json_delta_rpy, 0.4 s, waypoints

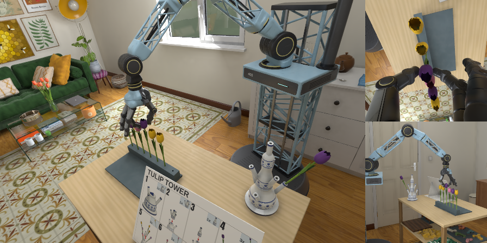R 811 -106 273, 3 1 -100, 100 5 4, 29, tips 0 -27 175, 30 96 176, 0 25 177, -30 97 175. Base. Camera 998 709 776, -37 -76 -54, -86 50 -11

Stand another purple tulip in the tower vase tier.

{"arm": {"position": {"x": 28.7, "y": 29.6, "z": 70.0}, "rotation": {"roll": -1.5, "pitch": 3.5, "yaw": -6.7}, "grip": 0.09, "thumb": {"thumb_x": 0.0, "thumb_y": 14.1, "thumb_z": -4.6}, "index": {"index_x": 0.0, "index_y": -0.3, "index_z": 0.1}, "middle": {"middle_x": 0.0, "middle_y": -22.0, "middle_z": -8.0}, "ring": {"ring_x": 0.0, "ring_y": -0.6, "ring_z": 0.3}}, "base": {"forward": -0.4, "left": 0.0, "turn_left": 0.0}}
